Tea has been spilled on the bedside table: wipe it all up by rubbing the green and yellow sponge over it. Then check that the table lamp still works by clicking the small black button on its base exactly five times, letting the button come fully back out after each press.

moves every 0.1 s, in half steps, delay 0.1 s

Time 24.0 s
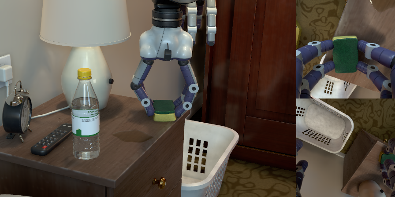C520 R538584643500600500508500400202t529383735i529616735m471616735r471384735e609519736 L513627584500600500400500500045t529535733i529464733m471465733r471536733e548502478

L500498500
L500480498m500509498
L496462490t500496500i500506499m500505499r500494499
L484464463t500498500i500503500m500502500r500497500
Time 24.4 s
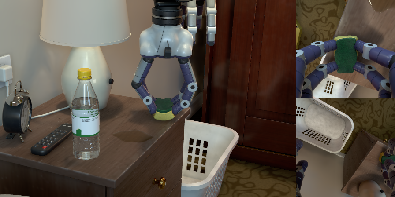C520 R538584643500600500508500400202t529383735i529616735m471616735r471384735e609519736 L513623583500600500400500500037t529531733i529469733m471470733r471531733e549501477

L469480434t500499500i500501500m500501500r500498500
L462498414t500499500i500501500m500501500r500498500
L462504412t500499500m500501500r500498500e510544424
L460506408t500499500i500502500m500501500r500498500e512546424
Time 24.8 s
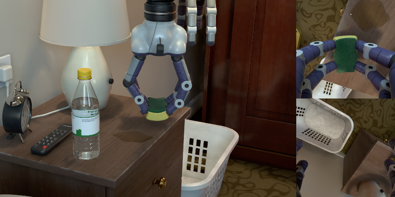C520 R538584643500600500508500400202t529383735i529616735m471616735r471384735e609519736 L505620566500600501400500501043t529534734i529465734m471466734r471535735e552506461

L460508410i500502500r500498500
L468506424498500500500t500499500m500502500
L475504443i500503499r500498499
L485504469i500503499
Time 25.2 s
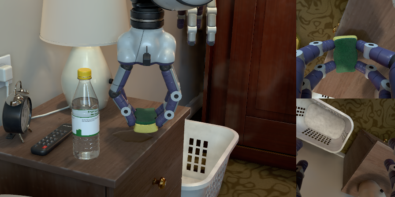C520 R538584643500600500508500400202t529383735i529616735m471616735r471384735e609519736 L498621550500600502400500501046t529535735i529463735m471464735r471537735e556512449

Li500503499m500503499
hold
hold
L500516500i500503499m500503499
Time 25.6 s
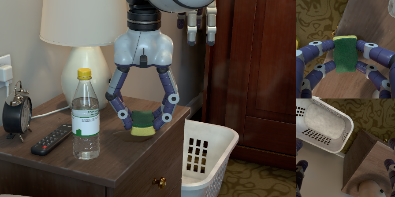C520 R538584643500600500508500400202t529383735i529616735m471616735r471384735e609519736 L498622549500600501400500501047t529535735i529462735m471464735r471538735e556512449

L500530500
L500532500
L496520500
L482508503e495496512
